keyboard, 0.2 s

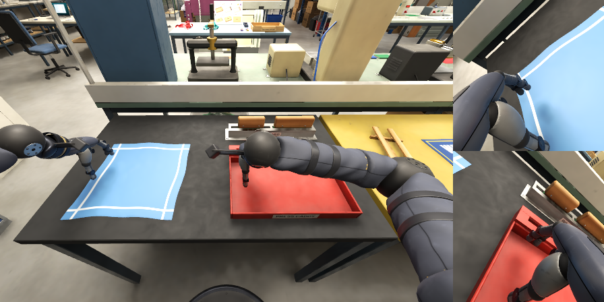R 59 436 353, 0 100 1, 2 -1 100, 88, tips 15 -5 125, 24 98 126, 6 98 126, -10 40 66, -21 39 59. L -423 440 383, 0 100 1, -2 1 -100, 88, tips 15 4 125, 24 -98 126, 6 -98 125, -10 -40 66, -22 -39 60. Base. Head 0 45. Camera 495, 0 71 71, 100 0 0

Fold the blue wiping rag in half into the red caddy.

R> a39 f4 w4 L> a2 f3 s1 x1
